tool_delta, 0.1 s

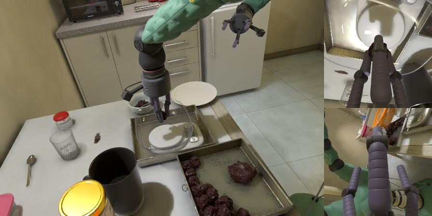R 235 302 860, -43 8 -90, -76 50 41, 80. L -61 432 578, 0 100 0, 80 0 -60, 26. Camera 1312, -8 57 82, 99 14 0

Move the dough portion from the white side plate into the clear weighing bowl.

R500500500 L500499530500500500499
